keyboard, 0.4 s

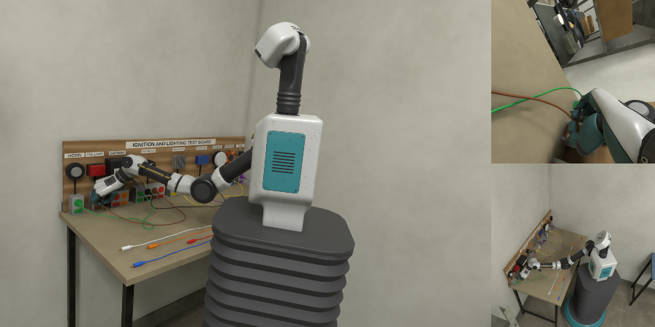R -525 511 1194, -37 87 34, -68 0 -73, 0, tips 17 36 106, 19 55 108, 6 44 74, -10 40 66, -21 39 60. Base. Camera 555, 3 22 97, 99 -12 0

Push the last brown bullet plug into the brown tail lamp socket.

> a1 f2 w3 thumb 1 4 -2 index 1 -3 -3 middle 0 0 -3 ring 0 0 -2 little 0 0 -3
